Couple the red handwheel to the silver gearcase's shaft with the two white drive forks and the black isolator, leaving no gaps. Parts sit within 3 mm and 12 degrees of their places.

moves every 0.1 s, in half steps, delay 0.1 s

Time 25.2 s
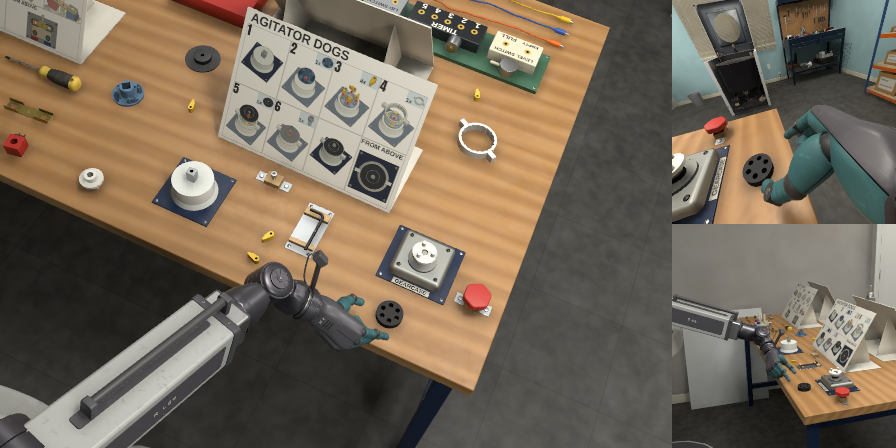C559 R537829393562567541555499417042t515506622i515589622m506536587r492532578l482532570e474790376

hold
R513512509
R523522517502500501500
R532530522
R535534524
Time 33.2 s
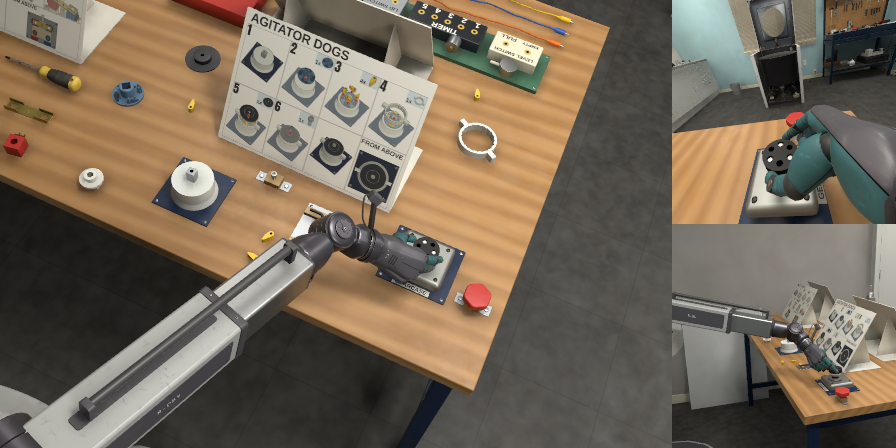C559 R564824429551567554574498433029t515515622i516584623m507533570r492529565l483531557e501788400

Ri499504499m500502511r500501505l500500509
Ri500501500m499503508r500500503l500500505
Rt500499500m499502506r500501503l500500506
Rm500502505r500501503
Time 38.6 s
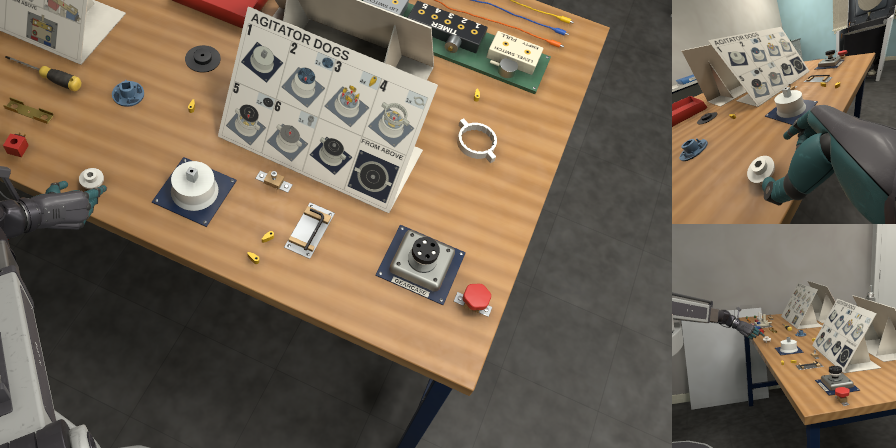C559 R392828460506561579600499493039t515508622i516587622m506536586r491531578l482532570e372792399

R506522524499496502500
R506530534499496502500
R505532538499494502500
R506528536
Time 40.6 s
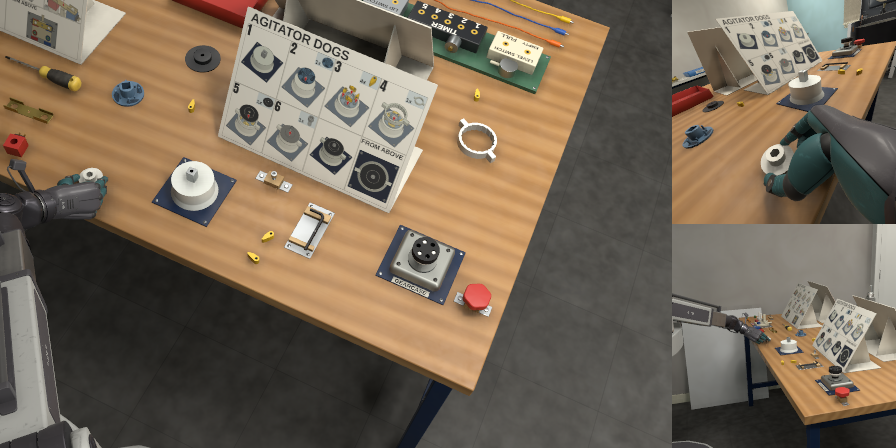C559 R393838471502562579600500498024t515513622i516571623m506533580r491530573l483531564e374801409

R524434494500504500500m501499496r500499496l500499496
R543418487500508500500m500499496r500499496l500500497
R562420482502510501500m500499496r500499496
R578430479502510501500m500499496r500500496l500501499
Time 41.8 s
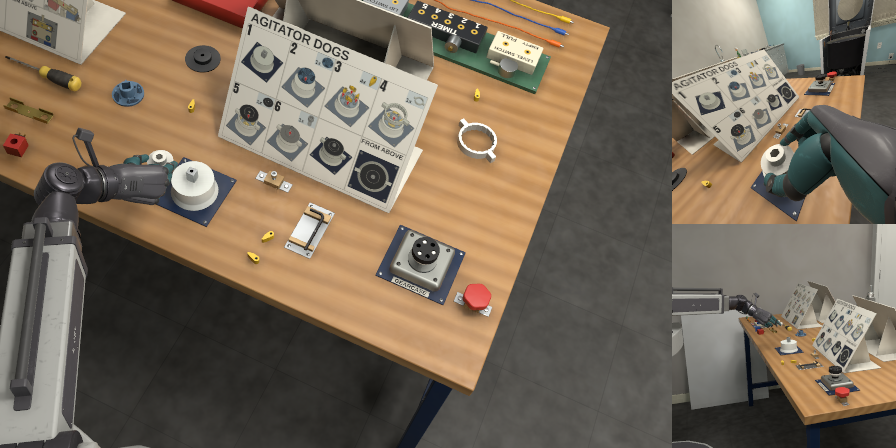C559 R437804460516562577598501479023t515513622i516571623m507532571r492528565l483531557e405772401

R606494477500512500500
R607498478500514500500
R609502477501514498500
R607504476501512498500
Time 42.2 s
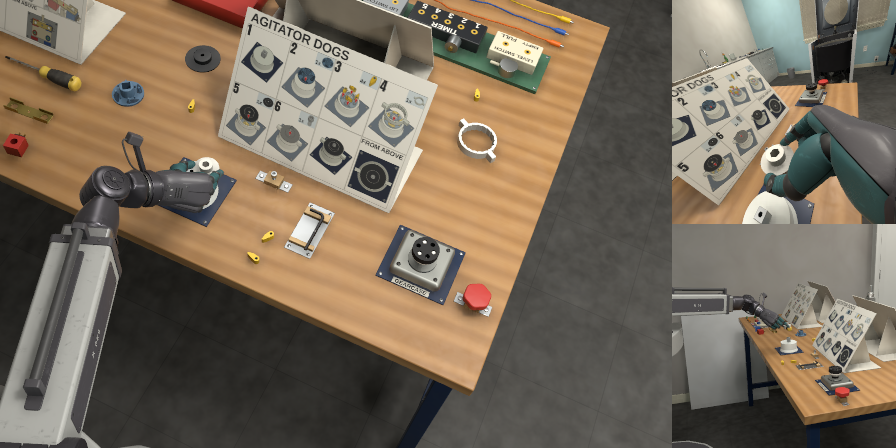C559 R460802455522562575596501471023t515513622i516571623m507532571r492528565l483531557e421770399

R606506471500512500500
R605508469500512500500
R604512465498512499500
R602514463498512499500
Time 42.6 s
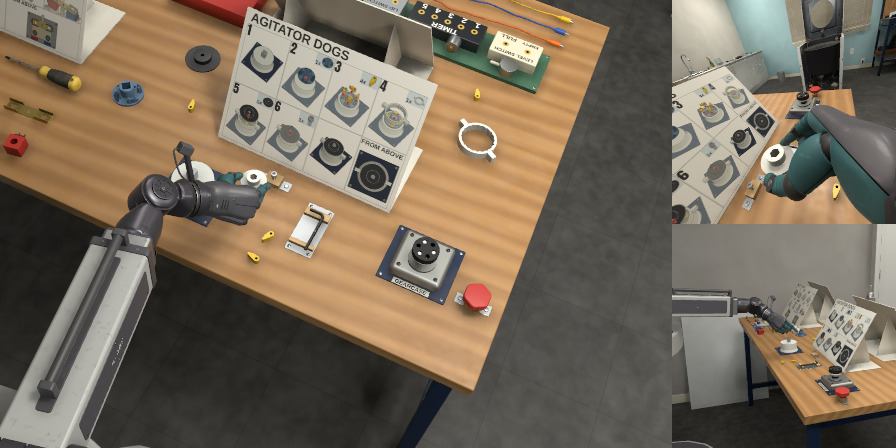C559 R482803449528562573593501463023t515513622i516571623m507532571r492528565l483531557e437771396

R600514462500514500500
R599516458500514500500
R598518455500512500500
R600518454500512500500
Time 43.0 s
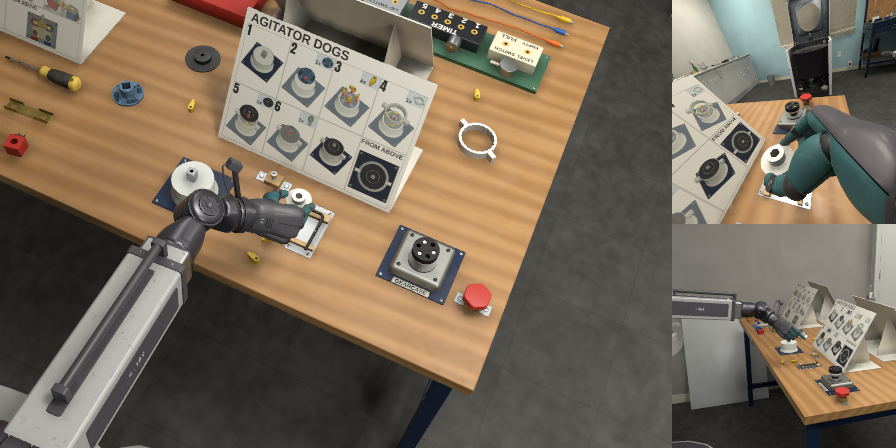C559 R504806441535562570589501455023t515513622i516571623m507532571r492528565l483531557e452773393

R598520455500512500500
R596522455498512499500
R596522455498512499500
R596522458501512498500
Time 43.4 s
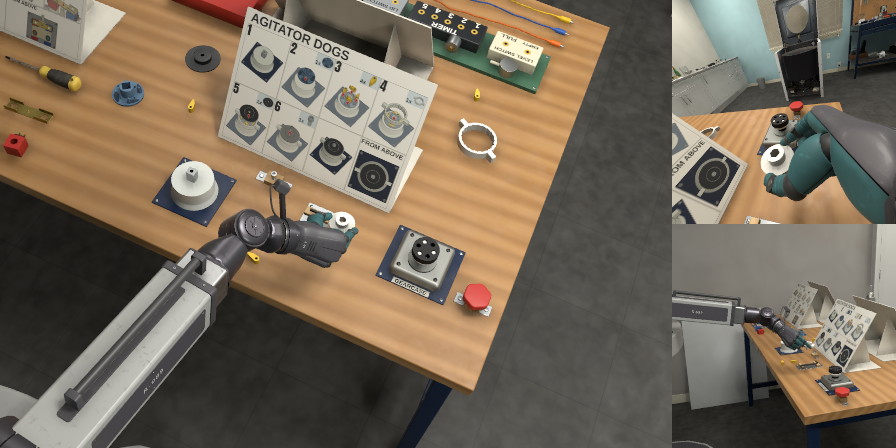C559 R525810431540562567586501448023t515513622i516571623m507532571r492528565l483531557e468777388

R588522462500512500500
R573520467500510500500
R553516477500508500500
R536510486
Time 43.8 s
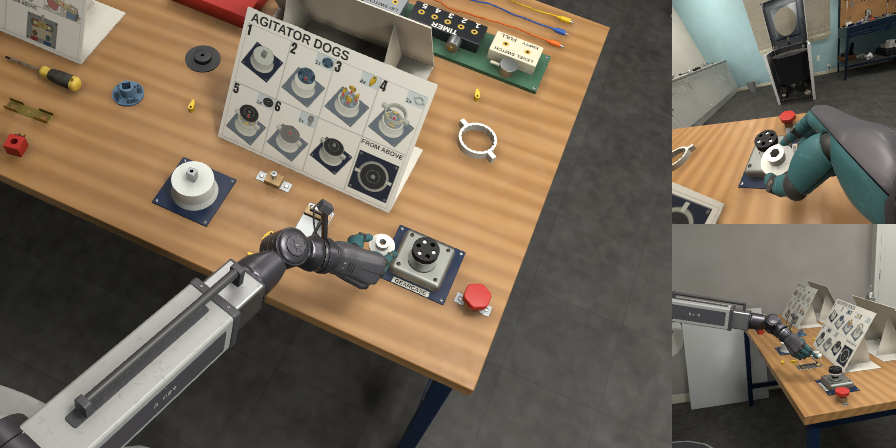C559 R543814422545562564581501442023t515513622i516571623m507532571r492528565l483531557e482780385

R518506494
R507502498
hold
R502500501500502500500
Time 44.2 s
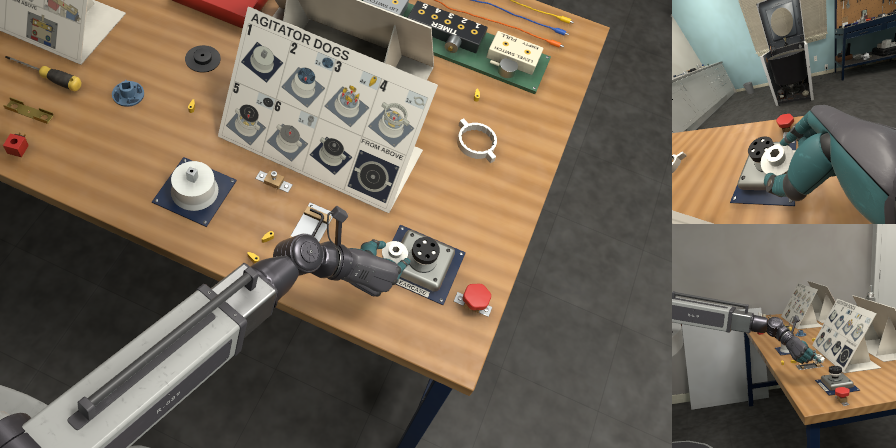C559 R548815420546562563580501441023t515513622i516571623m507532571r492528565l483531557e486781384

hold
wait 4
R500502500
hold
hold
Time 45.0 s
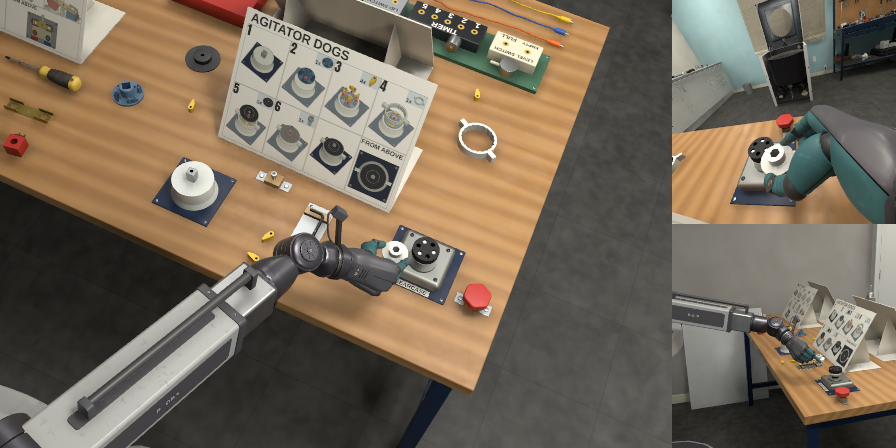C559 R548815421547562563580501440023t515513622i516571623m507532571r492528565l483531557e486782385

hold
R518500507
R537500515
R551500520
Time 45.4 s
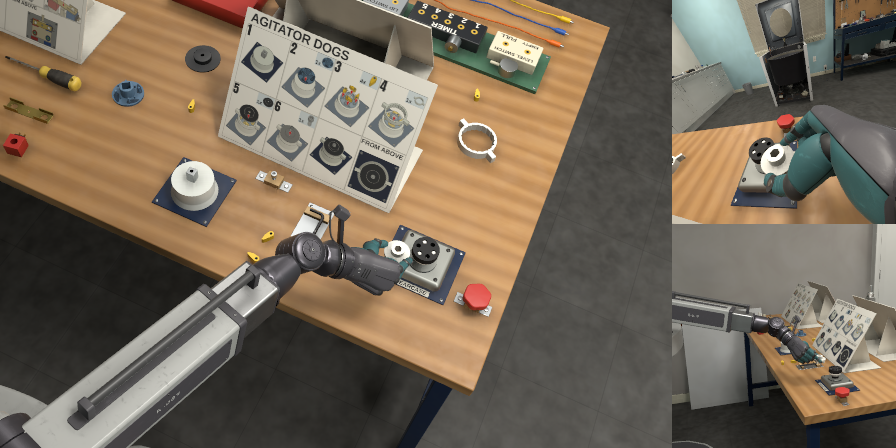C559 R550816421547562563580501440023t515513622i516571623m507532571r492528565l483531557e487782385

R556502521
R553506521
R544508519
R531508513
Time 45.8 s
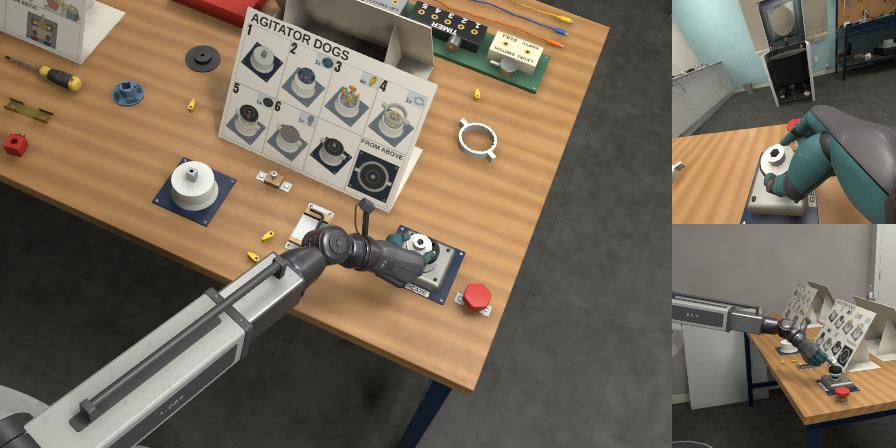C559 R561816426547562563580501440023t515513622i516571623m507532571r492528565l483531557e497782390

R520508507
R510504503
hold
Rt502515497i502482497m500501499r500501497l501500500
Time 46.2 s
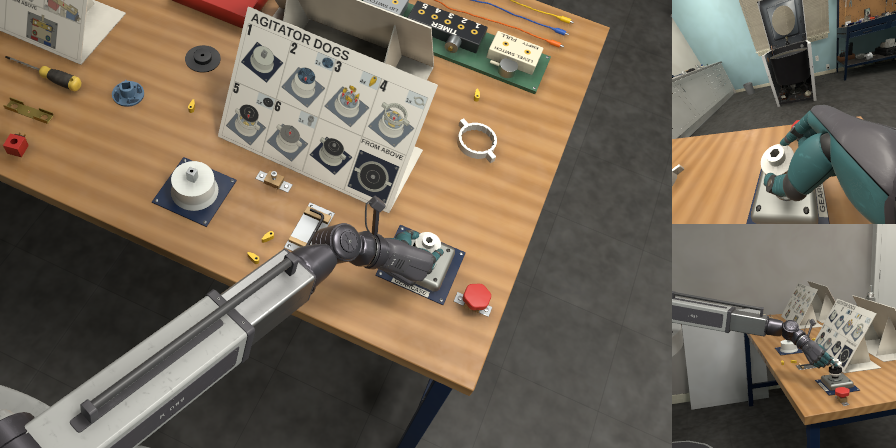C559 R565818428547562563580501440023t515513622i516571623m507532571r492528565l483531557e501784393

hold
R503502500500500503500
hold
R503504500
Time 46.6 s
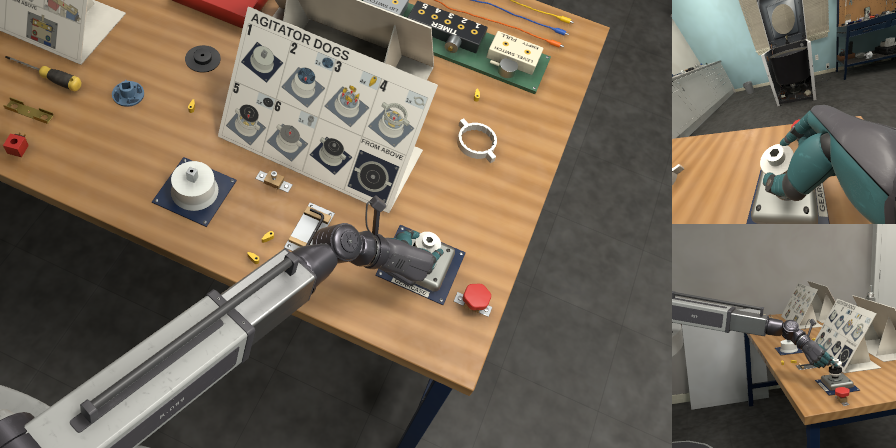C559 R565818428546562563580502440024t517513622i516571623m507533570r492529564l483531556e502784393

R500508500
R500510500
R502510501
R502510501t499515497l500500501
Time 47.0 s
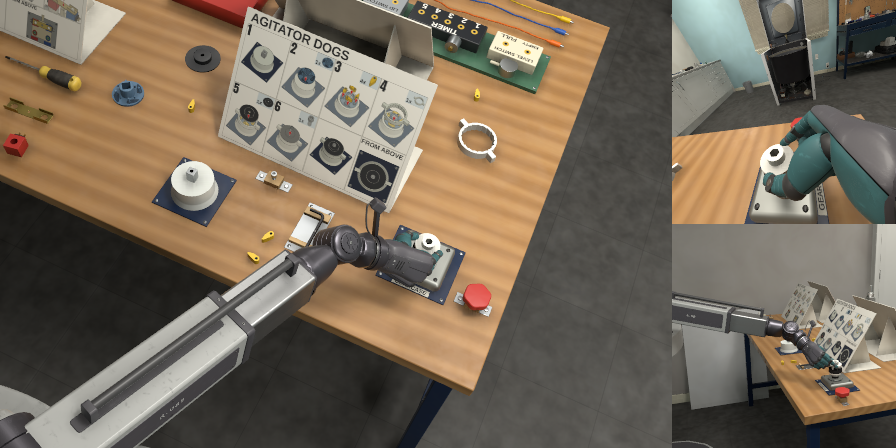C559 R565819427546562563580502440024t517513622i516571623m507533570r492529564l483531556e502785393

R502510501
R500510500
R500512500
R500510500
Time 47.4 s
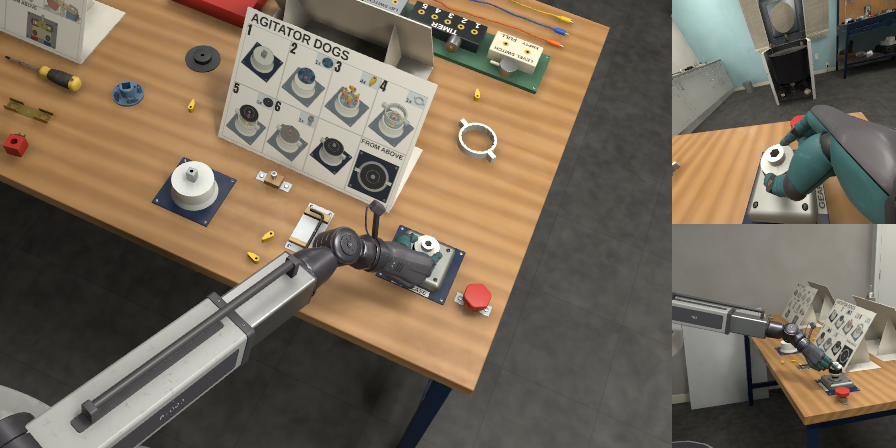C559 R565821428546562563580502440024t515513622i516571623m507533570r492529564l483531556e502786393

R503506500
hold
R502500501
hold
hold
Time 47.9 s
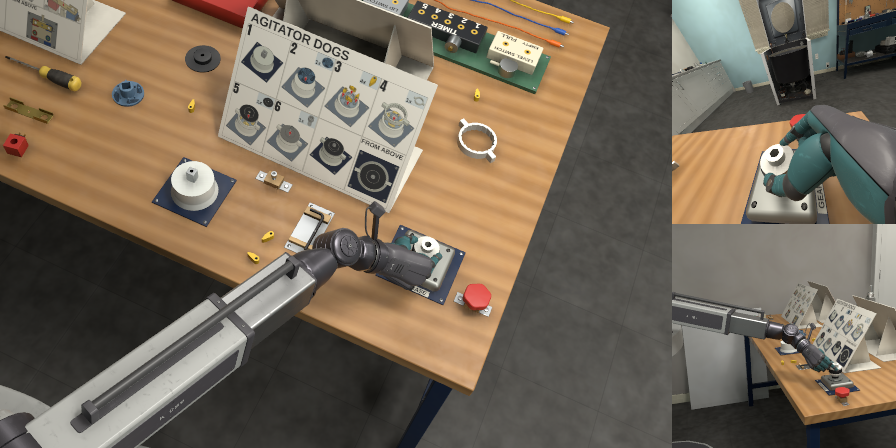C559 R565822427546562563580502440024t516513622i516571623m507533570r492529564l483531556e502787393

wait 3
Rt501508499i501490499r500500499
R502500501t500501500i500499500r500500499l500500501
Rt500499500i500501500r499500500l500500499
Rr499500500l501500500
Rt500499500i500501500r500500499l501500500
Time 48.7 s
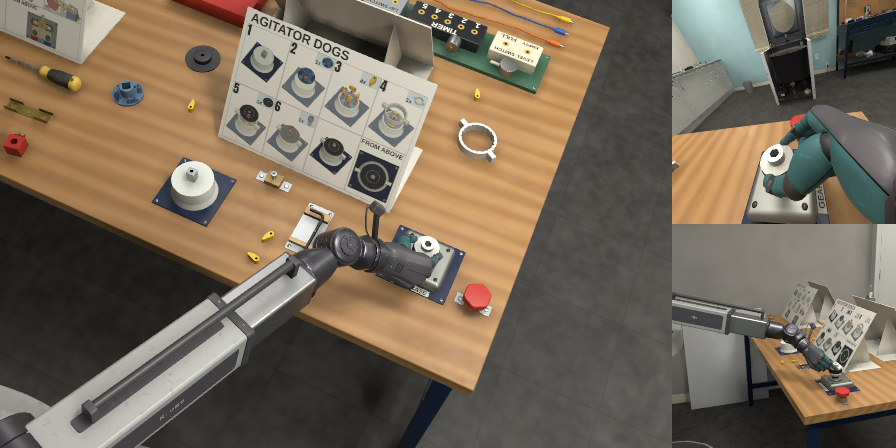C559 R565822428546562563580502440026t516512623i516572623m507533570r492529564l483531556e502787393

Ri500501500r501500500
Rt500495500i500504500
Rt500494499i500511499m500500506r500500503l500500502
Rt500492499i500514499m500501505r499501510l499500507
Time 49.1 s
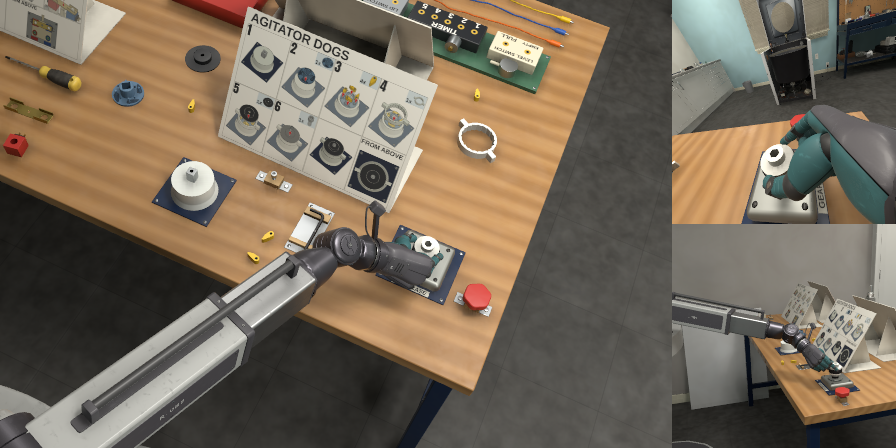C559 R565822428546562563580502440029t516510623i516574623m507533570r492529564l483531556e502787393

Rt499495499i499510499m499502512l499501511
R498492496i499506500m499502511r499502509l499501507
R493476489m499503510l500501507
R494464476t500501500r500501503l500501505
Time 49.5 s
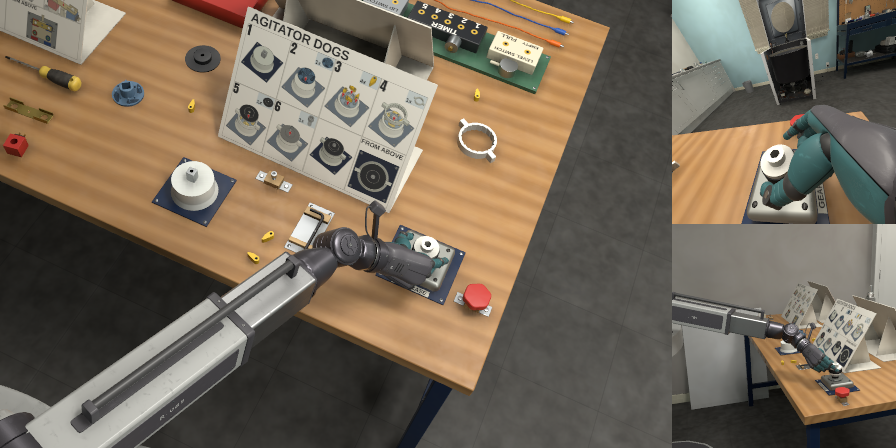C559 R565821427546562563580502440043t515503622i515587622m506534581r492530574l482532565e502786392

R501460459501500498500t500502500
R518472442503498497500t500503500
R537490429503498497500m500500501
R552510426503498497500t500502500l500500501
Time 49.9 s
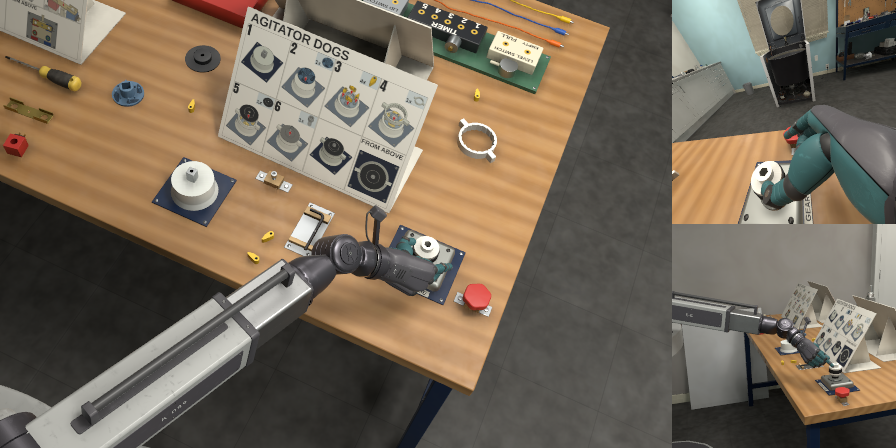C559 R565814419546561564580502440043t515504622i515589622m506536586r491531578l482532569e501781384

R558526429503498497500
R559534437501498496500l500500501
R552534447501498496500
R541530461503500497500
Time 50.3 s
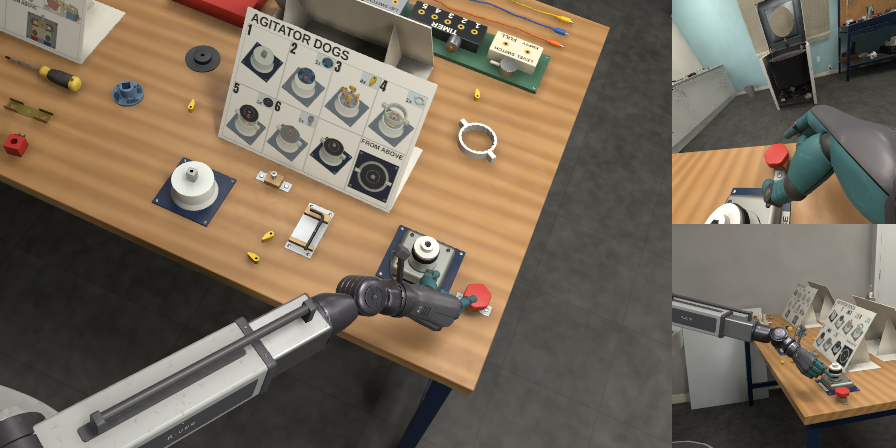C559 R577818404546559566581501442042t515506622i515589622m506536587r492531578l482532570e510785371

R530522471503500497500
R520514483
R509506492
hold
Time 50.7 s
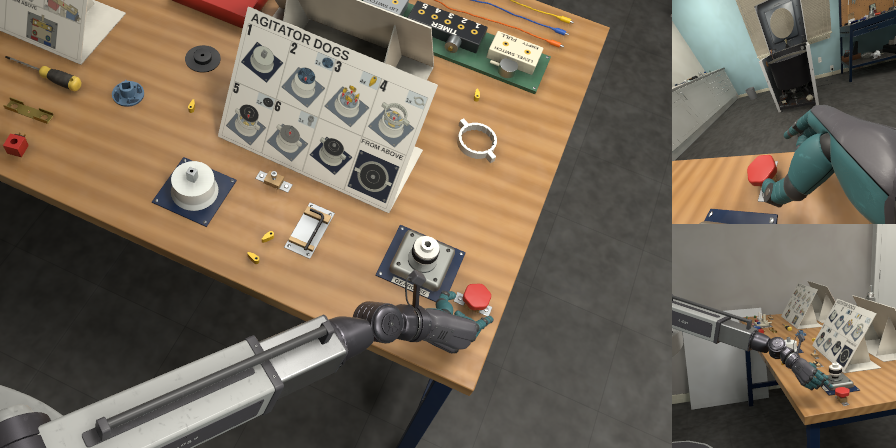C559 R584823397547557567582500443041t515506622i515589622m506536587r492531578l482532570e516790365

hold
hold
R507510514
R513522524
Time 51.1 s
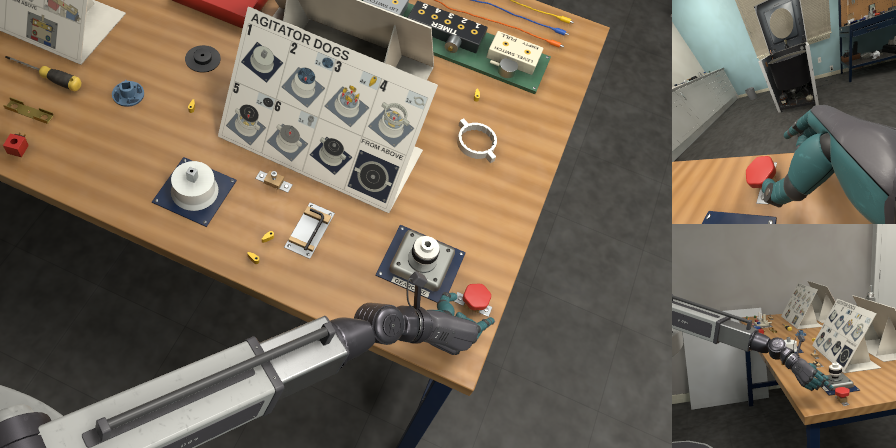C559 R584823397547557567582500442041t515506622i515589622m506536587r492531578l482532570e516790364

R520532532
R521534537
R520532532
R516526527i500498500
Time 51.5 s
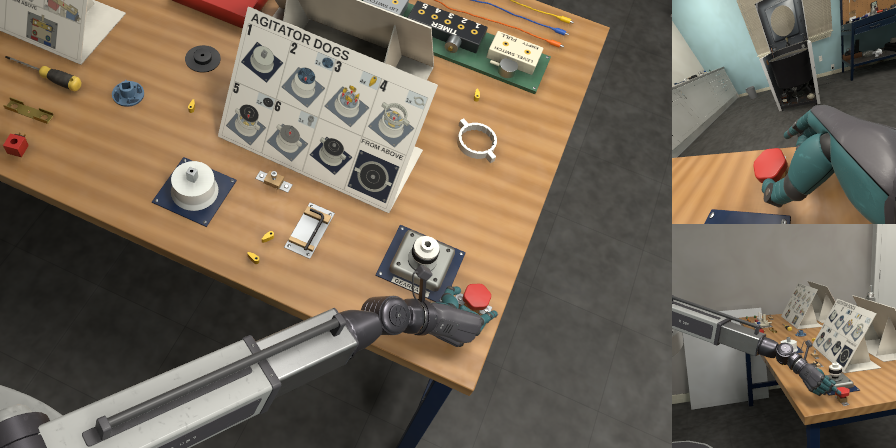C559 R588830404547557567582500443041t515506622i515589622m506536587r492531578l482532570e520796370

R513520519t500504500i500495500
R510514513i500494500
Ri500493500
R503502503i500492500
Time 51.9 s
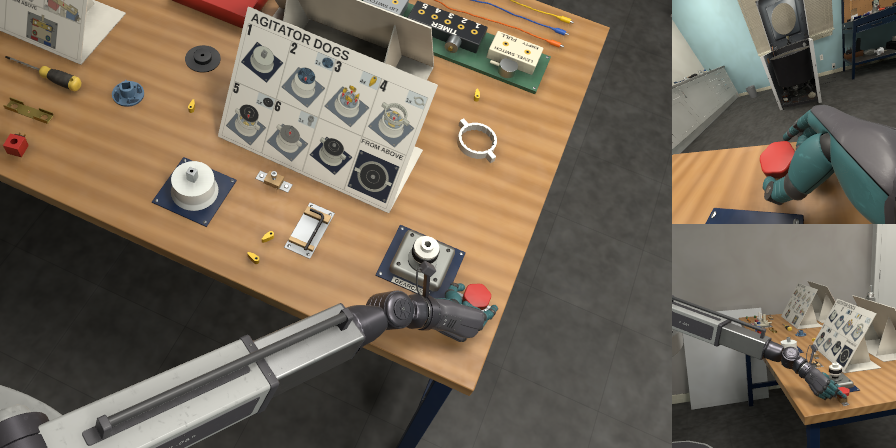C559 R590834408547557567582500443036t515509622i515583622m506536587r492531578l482532570e523800374

Rt500501500i500492500
Rt500502500i499493500
R500500500t500503500i499495500
Rt501500500i500499500
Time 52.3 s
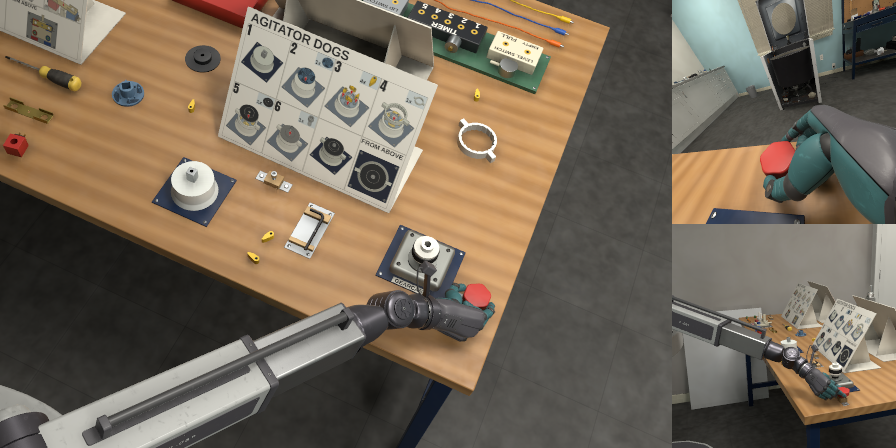C559 R591834408547557567582500443030t515511622i515576623m506536587r492531578l482532570e524800375

Rt500505500i501494500m500500498r500500499l501500500
Rt501511499i502487499m500498496r500499496l501499496
Rt501515498i502484498m500498496l502499496
Rm501498496r500499496l502499496
R500498500t500516497i501483497m501498496r500499496l502500496
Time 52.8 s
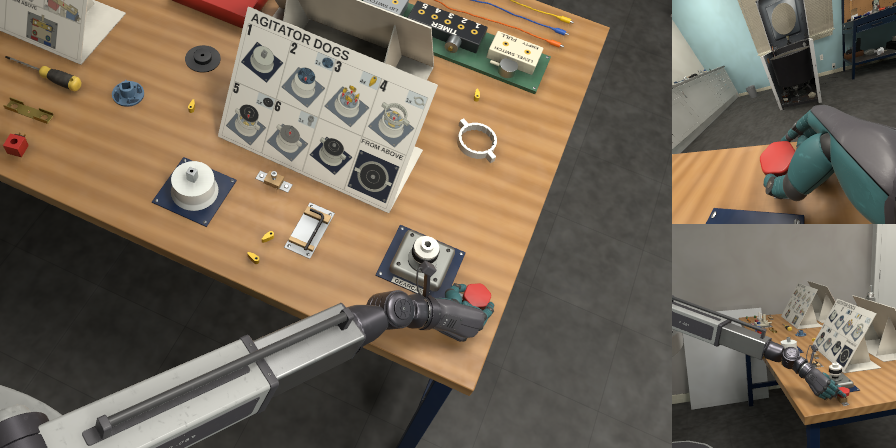C559 R590834408547557567582500443027t515513622i516575623m506535583r492530575l482531567e524800375

R500490500m500499496r500499496l501499496
R502478501i501483498m500499496r500499496l501499496
R502468501t501514498m500499496r500499496l500499496
R497458500m500499496r500499496
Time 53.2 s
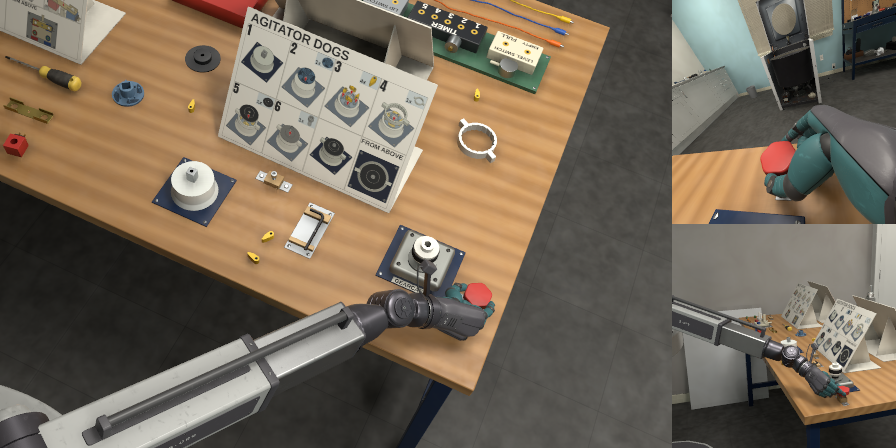C559 R591831408547557567582500443026t515514622i515575623m507533579r492529571l484530562e524798375

R483444504i502482498m500499496r500499496l500500498
R470432511502500501500m500499496r500499496l500501498
R453432515
R440438518502500501500m500500497r500500497
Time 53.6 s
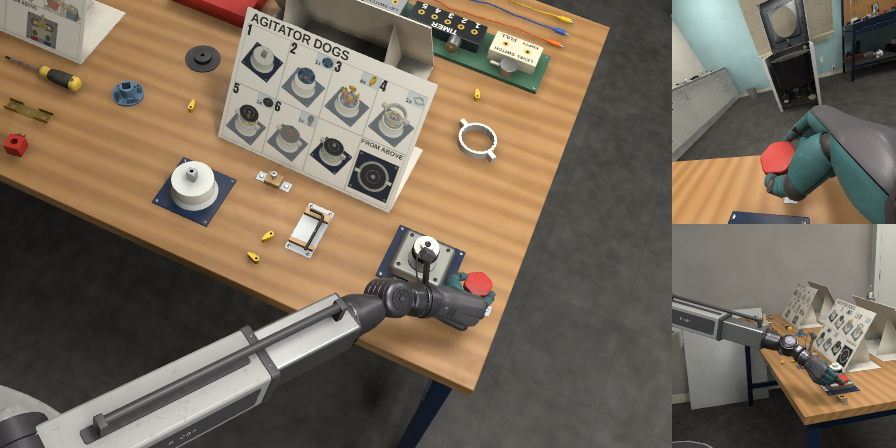C559 R587820409547557567582501442025t515513622i514575623m507532574r492528567l483530558e520788375

R440452518
R448466518502498501500
R461476515t501515497m500501498r500501498
R474484509
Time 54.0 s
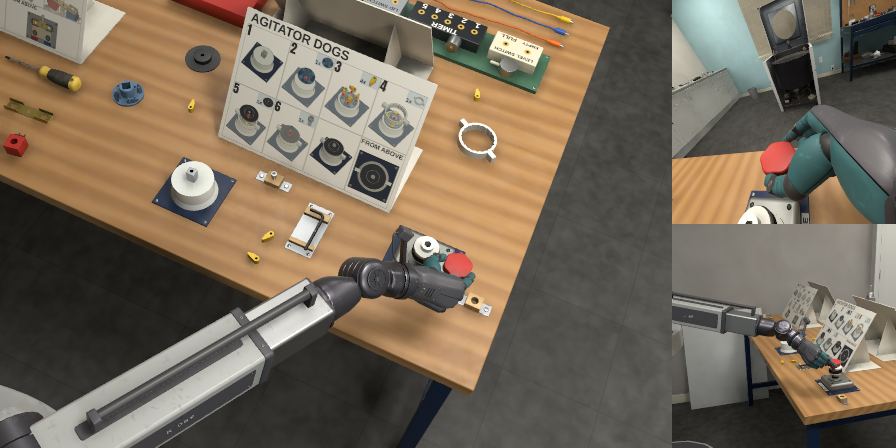C559 R575809412546557568582502443025t515513622i514575623m507532571r492528565l483531557e509778377

R489492504
hold
hold
R494502516
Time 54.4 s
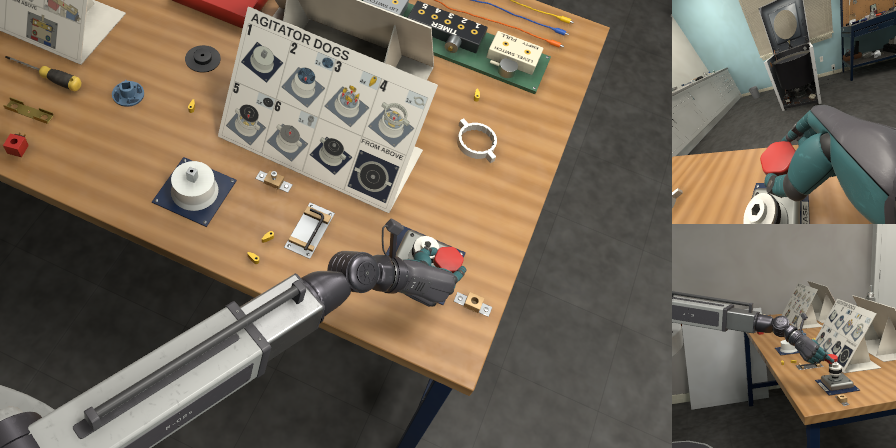C559 R571807413546557568582502443026t515513622i514575623m507532569r492529565l483531557e506776377

R487502531
R481502544501500498500
R480502548
R480506546
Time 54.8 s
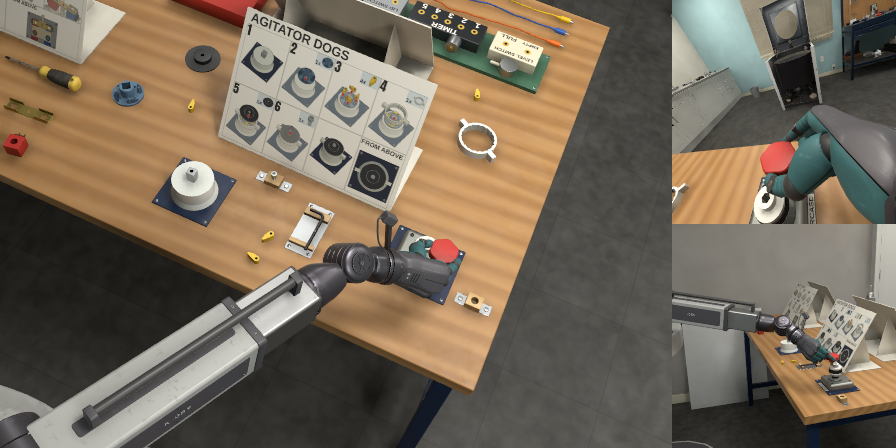C559 R569807419546557568582502443026t515513622i514575623m507532570r492529565l483531557e504777382

R485510537
R490510528
R493506518502498501500
R496504507t500514497i503482497r499500498
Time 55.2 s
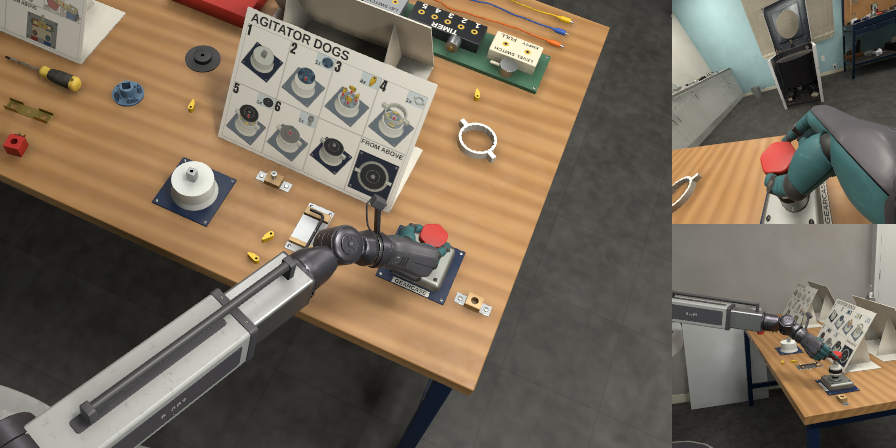C559 R565808427547556568582502443026t515513622i514575623m507532570r492529565l483531557e501778389

hold
R502500501
hold
hold
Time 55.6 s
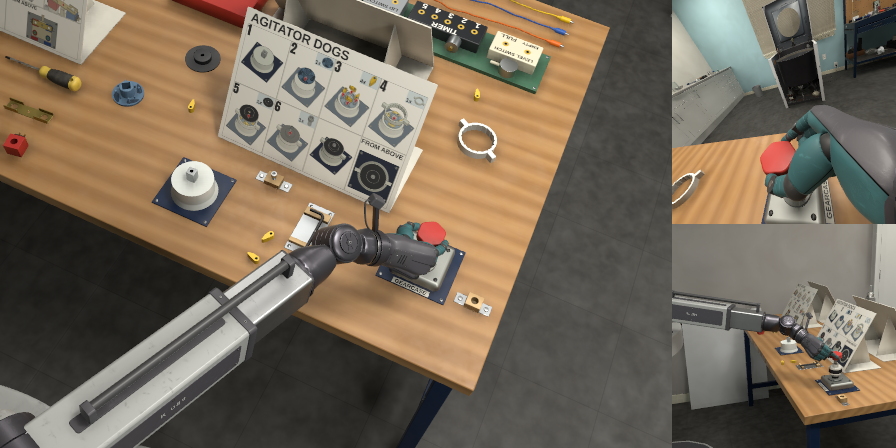C559 R564809428546556569582502444025t514513622i516575623m507532570r492528564l483531557e501779389

R500502500498500499500
R500506500
R503508500
R503510500
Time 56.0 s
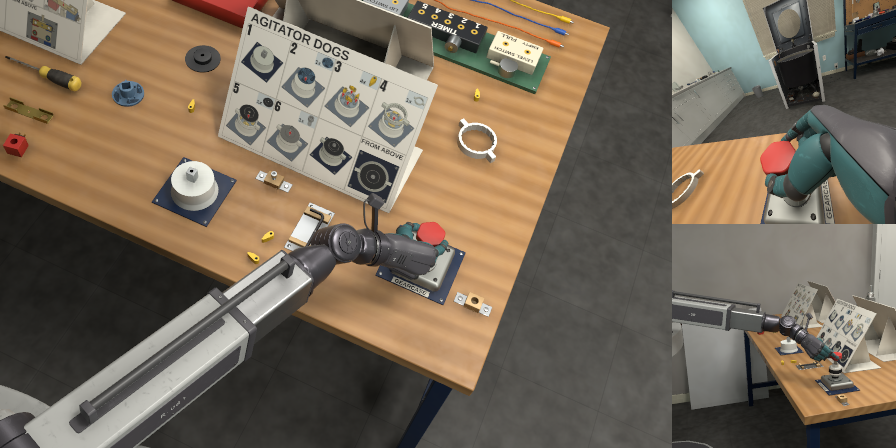C559 R564810428546556569583501444025t514514622i516575623m507532570r492528564l483531557e500779389

R500510500
R500510500
R502512501
R502512501t502514498
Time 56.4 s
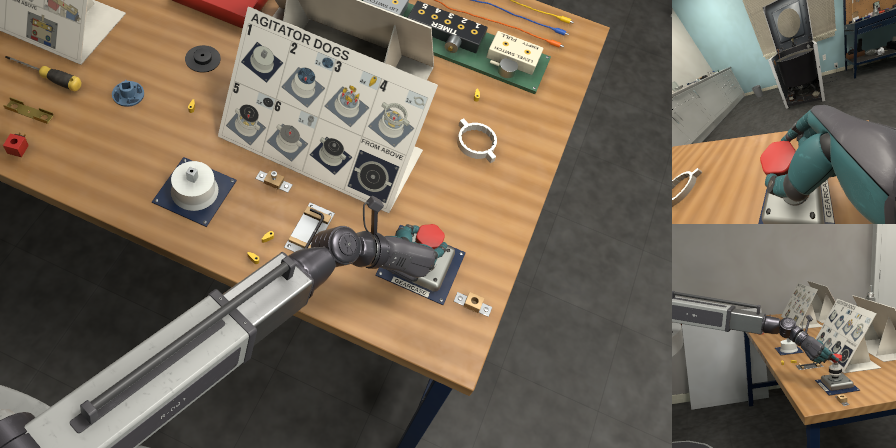C559 R564812428546556569583502444025t514514622i516575623m507532570r492528564l483531557e501781389

R500512500
R501510498
hold
R502502501
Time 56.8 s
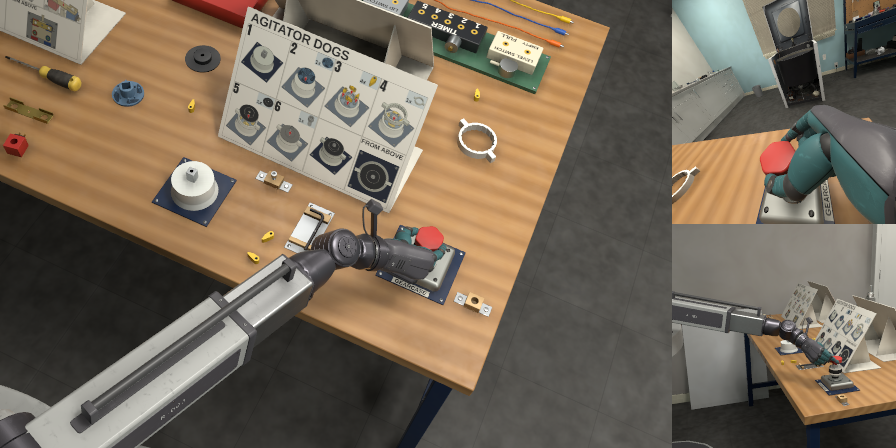C559 R564814428546556569583501444026t515513622i516575623m507532570r492528564l483531557e501783390

R502502501
hold
Rt501512498i501487498r500500499
Rt500504500i500496500
R502500501t500499500i500501500r499500500l499500500
Rr499500500l499500500
Rt500499500r500500499l501500500
Rt500499500i500501500r501500500l501500500
Rt500497500i500503500
Rt500494499i500509500m500500505r500500503l500500502
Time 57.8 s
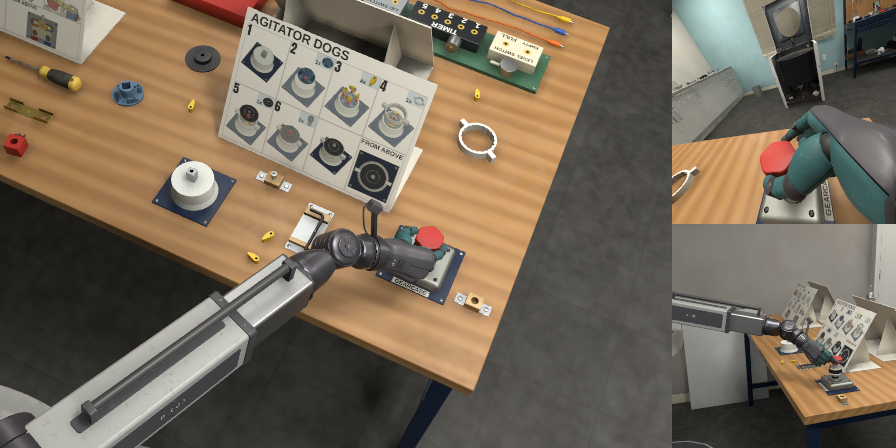C559 R564814428546556569583502444029t515511623i516577623m507532570r492528564l482531556e501783390

Rt500494499i500510499m500501511r500499505l500500508
Rt500497499m500502511r499502508l500501510
Rt500501500m499503510r499501506l500500505
R497494495i499501500m499503507r500501504l500500505
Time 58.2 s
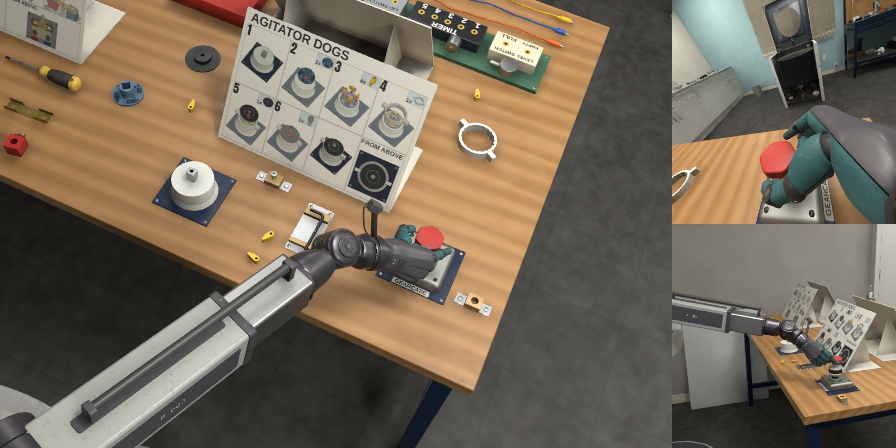C559 R564814428546556569583502444041t515505622i516587623m507534580r492529572l482531564e501783390

R490478484r500501503l500500505
R481458470m500501503r500501503l500501506
R468440454r500501502l500501502
R463434445r500501502l500501502
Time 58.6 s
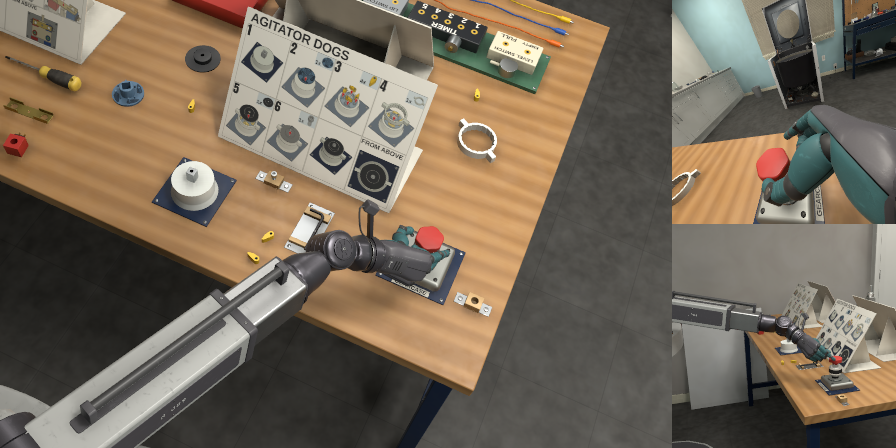C559 R561808423546556569582502443040t515507622i515588622m506536586r492530576l482531569e498779386

R463438445
R469448453
R479462466
R488476480
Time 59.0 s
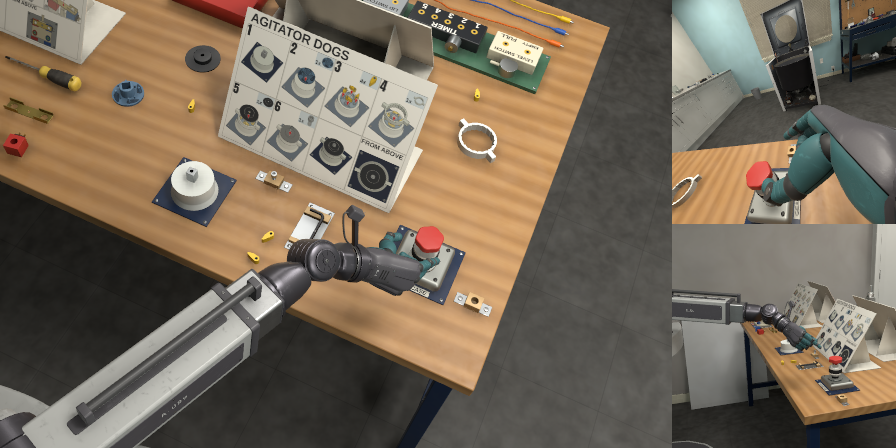C559 R554795412546556569583502444040t515507622i515588622m506536586r492531578l482532570e490768375

R495490493
hold
R502502501
hold
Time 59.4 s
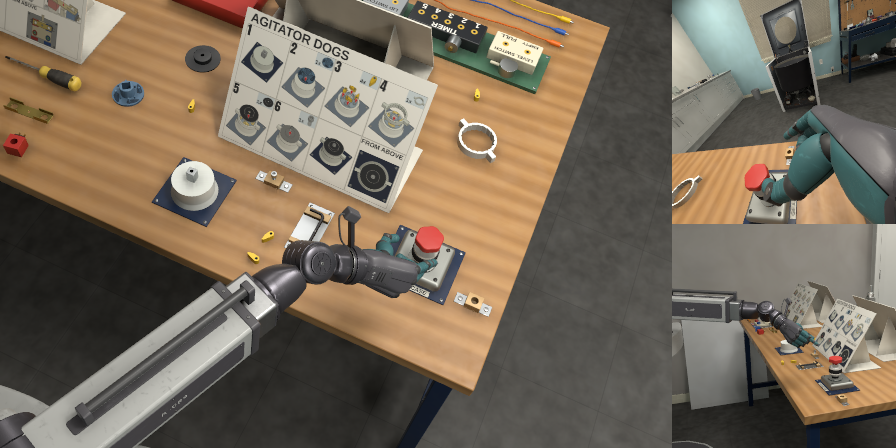C559 R552793411546556569582502444040t515507622i515588622m506536586r492531578l482532570e488765372

hold
hold
hold
hold
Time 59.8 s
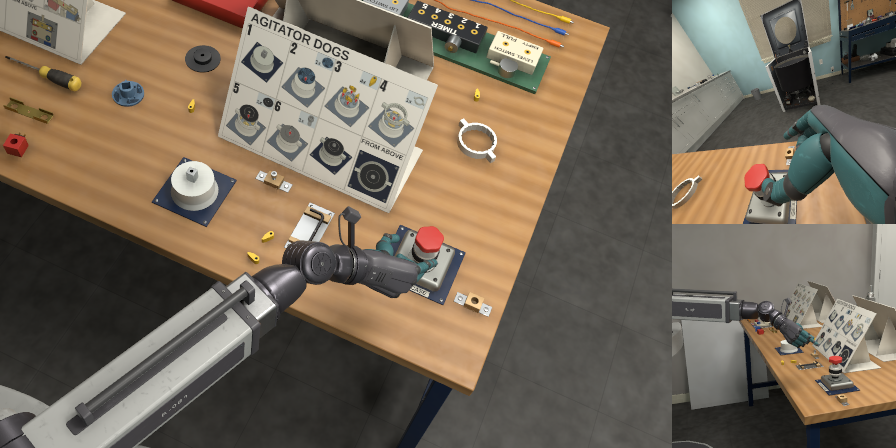C559 R552793411546556569582501443040t515507622i515588622m506536586r492531578l482532570e488765372

hold
hold
hold
hold
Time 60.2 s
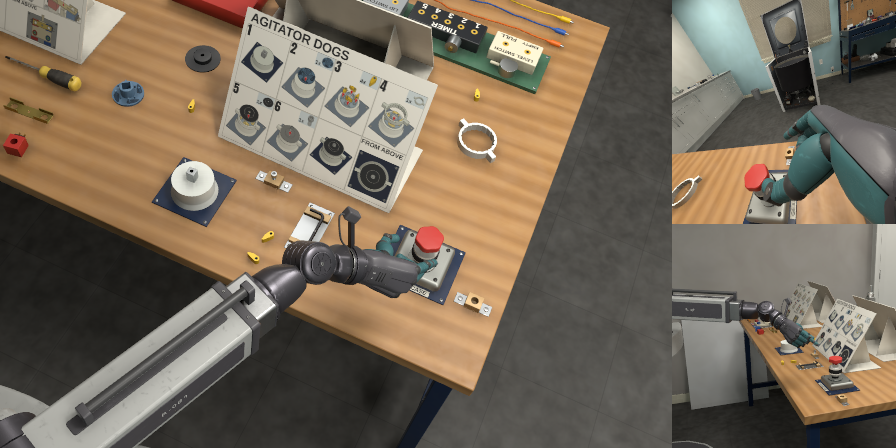C559 R552793411546556569582501443040t515507622i515588622m506536586r492531578l482532570e488765372

done
